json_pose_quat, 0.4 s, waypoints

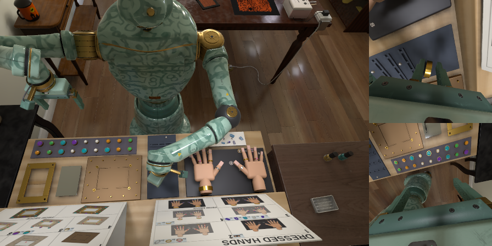R 368 -294 1045, 0 0 -100, 0 -100 0, 110. L 575 39 829, 0 0 -100, 85 -53 0, 28. Base. Camera 784 75 1682, -47 7 -88, 5 100 5
{"right": {"position": [0.368, -0.294, 1.045], "rotation": [0.001, -1.000, 0.000, 0.001], "gripper": 0.110}, "left": {"position": [0.575, 0.039, 0.829], "rotation": [0.001, -0.874, -0.485, 0.002], "gripper": 0.028}, "base": [0.000, 0.000, 0.000]}

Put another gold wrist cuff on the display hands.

{"left": {"position": [0.574, 0.040, 0.803], "rotation": [-0.001, -0.871, -0.492, 0.000]}}
